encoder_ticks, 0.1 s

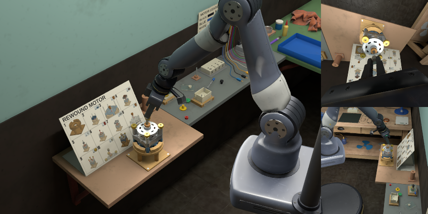R joints 11 32 104 15 23 -29, 514 -64 211, 37 3 -93, -9 100 0, 12. Torso joints 495. Base. Camera 54 1064 1189, 27 -74 -62, -94 -34 -1
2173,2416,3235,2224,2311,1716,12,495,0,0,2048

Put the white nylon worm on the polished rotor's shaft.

2166,2419,3238,2216,2304,1734,7,496,0,0,2048
